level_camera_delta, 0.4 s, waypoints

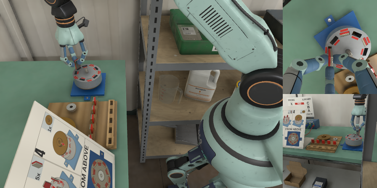R -232 483 633, 2 100 -1, 52 -2 -85, 11, tips 0 -10 146, 9 7 147, -17 10 146. Base. Camera 584, 3 72 69, 100 -4 0

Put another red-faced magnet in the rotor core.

R500507501502502498489t500507497i491491495m500500500 B499500500
